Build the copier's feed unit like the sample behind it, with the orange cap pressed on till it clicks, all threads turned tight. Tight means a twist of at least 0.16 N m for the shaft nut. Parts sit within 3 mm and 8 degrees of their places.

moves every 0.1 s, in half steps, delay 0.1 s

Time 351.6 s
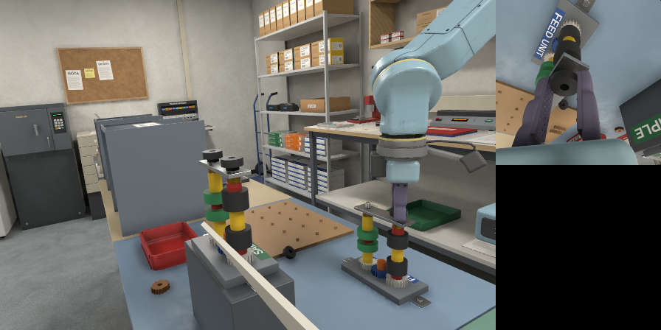C512 R554553371499600500450500413025e622457376

R495502510500604500500e507522460
R497502511499594498500e506522465
R499502511500580500500
R500502508500566500500
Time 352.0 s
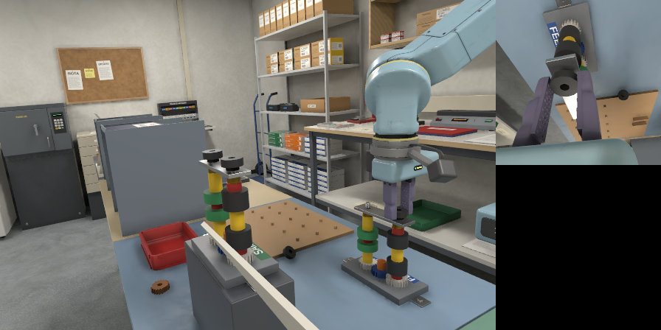C512 R553553372500600500407500463025e623461370

R500502508500554500500
R502502506500544500500
R501502504500534500500
R501502502500524500504
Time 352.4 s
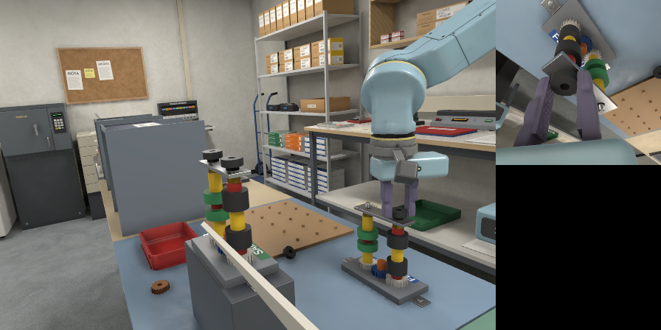C512 R553553374500600501400500506024e624464364

R501502502
R500502500500506500500
hold
hold
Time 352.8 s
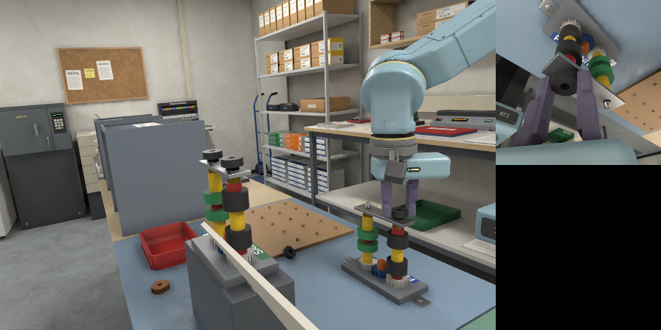C512 R553553374500600501401500514024e624465364

hold
hold
R500502500500500500510
R500502500498500501507
hold
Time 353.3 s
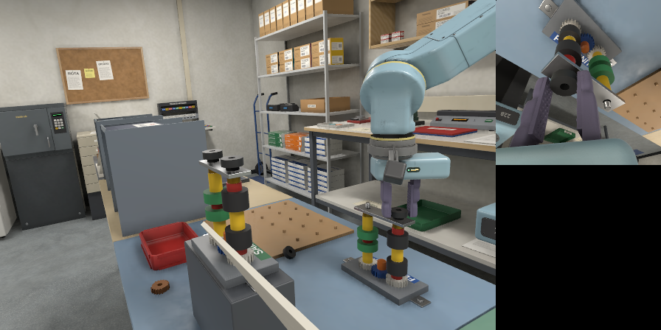C512 R553553374500600500401500514032e624465364

hold
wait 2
R501480502502500499500
R494462502504496499500
R469474501512480499500
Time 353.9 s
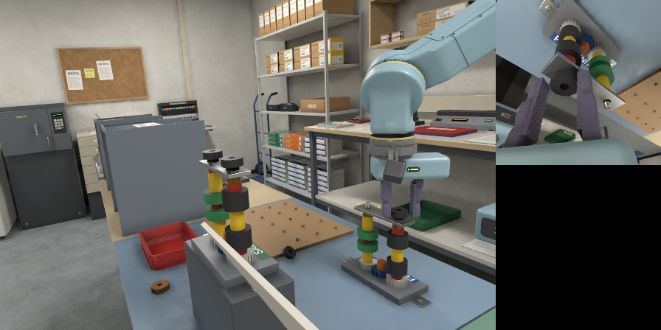C512 R552552374500600500401500515031e625464364

R438504503522460496500
R420530504530446496500
R420540511531440499500
R421554523534436503500
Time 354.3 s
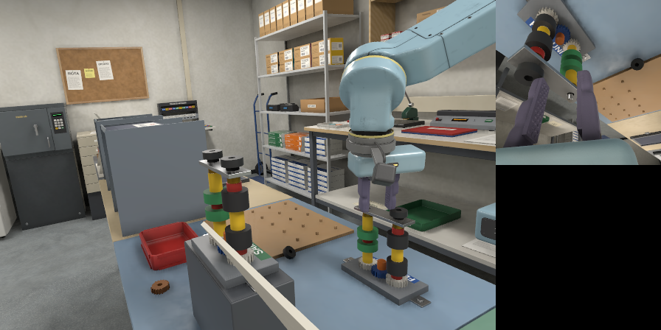C512 R542550375501599514401502489034e617470363

R430558531532436503500
R441554542529434506500
R447556553528434509500
R457556560526434509500
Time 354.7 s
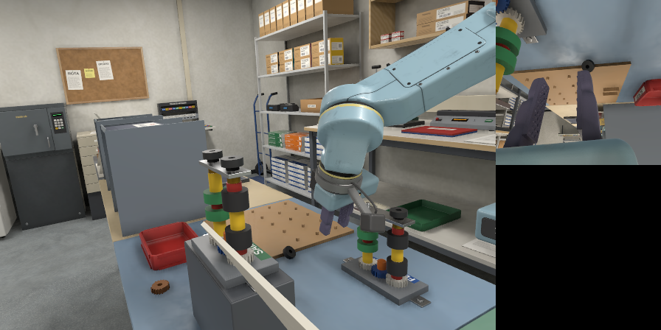C512 R527562381487593534417508446031e608482361

R466554564522436510500
R475544557515448510500
R483532542510464507500
R493516521506480505500
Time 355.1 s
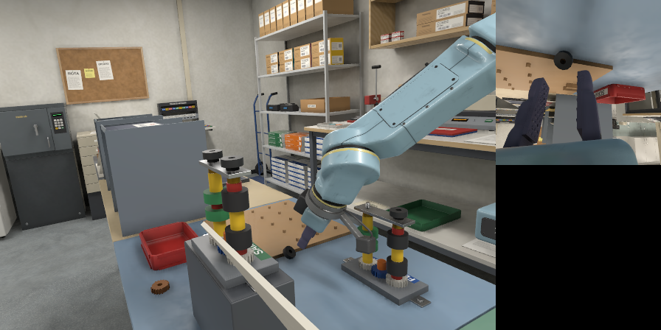C512 R518574395463585537450516415031e602483365

R498506507
R500500500
hold
R501502502
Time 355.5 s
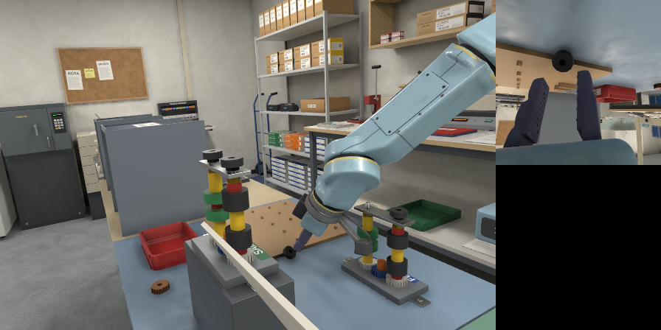C512 R518575397460584536455516412031e602483366

R493514512495506506500
R486528523492512509500
R483534526494512508500
R481530520497506505500
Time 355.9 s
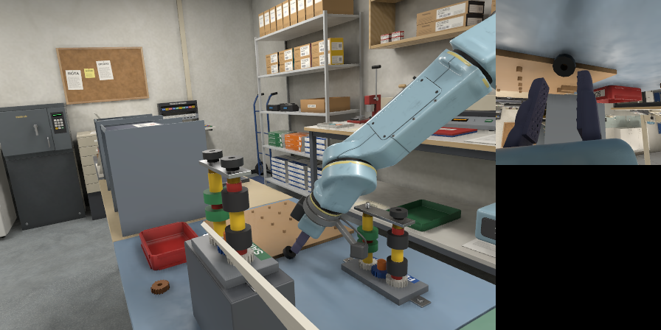C512 R516578399459584536450512414031e600485367

R484522515499502502500
R489516512498502501500
R495508504
hold
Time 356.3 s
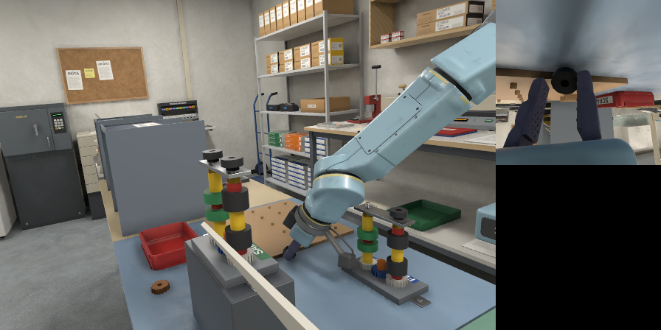C512 R513584403458584536447509416031e595490369

hold
R500500500500500500469
hold
hold
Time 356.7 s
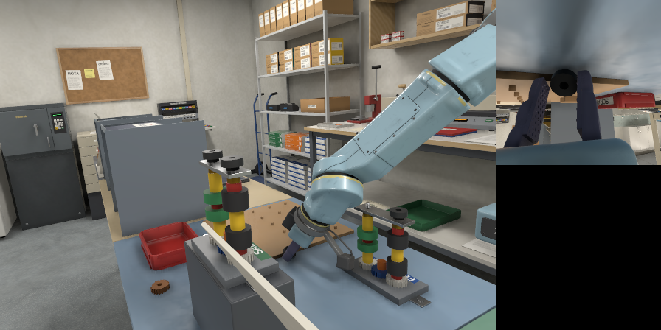C512 R513584403458584536447509416025e595490369

hold
hold
hold
hold
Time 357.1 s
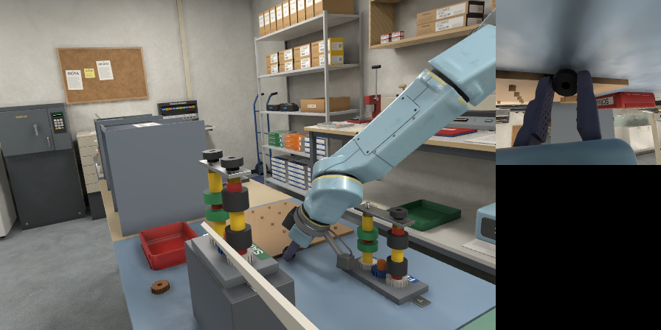C512 R513584403458584536447509416024e595490369

hold
R505478490499496498500
R510458476497490497500
R504454449492474488500
R493462425487454477500
